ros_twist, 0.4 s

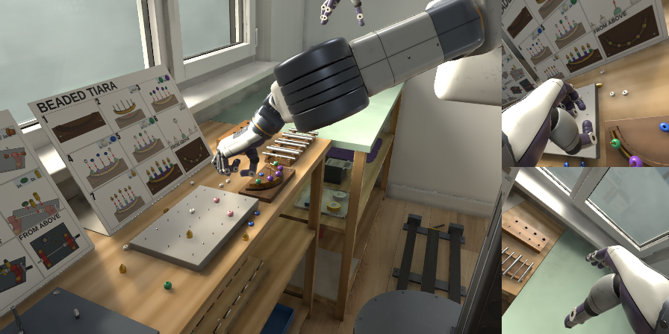R 431 -281 356, 0 0 -100, 100 0 0, 96, tips 15 -12 123, 21 106 124, 4 106 125, -13 107 122, -28 104 102. L 510 272 56, 3 2 -100, -92 -39 -4, 10, tips 17 -28 105, 18 -63 108, 6 -43 73, -10 -40 65, -21 -39 58. Base. Camera 113 969 475, 41 -80 -44, -89 -45 -1

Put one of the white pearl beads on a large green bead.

right_twist: {linear: {x: 0.000, y: 0.000, z: 0.000}, angular: {x: 0.00, y: 0.00, z: 0.00}}
right_gripper: {position: 0.096}
right_thumb: {thumb_x: 0.000, thumb_y: 0.000, thumb_z: 0.000}
right_index: {index_x: 0.000, index_y: 0.000, index_z: 0.000}
right_middle: {middle_x: 0.000, middle_y: 0.000, middle_z: 0.000}
right_ring: {ring_x: 0.000, ring_y: 0.000, ring_z: 0.000}
right_little: {little_x: 0.000, little_y: 0.000, little_z: 0.000}
left_twist: {linear: {x: 0.046, y: -0.023, z: -0.005}, angular: {x: 0.01, y: 0.02, z: -0.67}}
left_gripper: {position: 0.009}
left_thumb: {thumb_x: 0.000, thumb_y: -0.002, thumb_z: 0.001}
left_index: {index_x: 0.000, index_y: -0.003, index_z: 0.002}
left_middle: {middle_x: -0.001, middle_y: 0.001, middle_z: 0.006}
left_ring: {ring_x: 0.000, ring_y: -0.001, ring_z: 0.006}
left_little: {little_x: -0.001, little_y: 0.000, little_z: 0.003}
cmd_vel: {linear: {x: 0.000, y: 0.000}, angular: {z: 0.000}}
